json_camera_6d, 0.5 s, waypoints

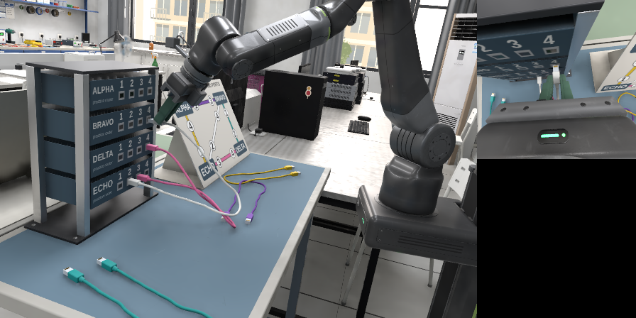R -174 -95 892, -62 67 42, 35 -24 91, 13. Camera 414, 11 -95 -29
{"arm": {"position": [-0.174, -0.095, 0.892], "rotation": [-0.704, -0.704, 0.092, 0.354, -0.236, 0.905], "gripper": 0.013}}

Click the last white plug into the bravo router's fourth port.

{"arm": {"position": [-0.171, -0.095, 0.891], "rotation": [-0.704, -0.704, 0.092, 0.354, -0.236, 0.905], "gripper": 0.000}}
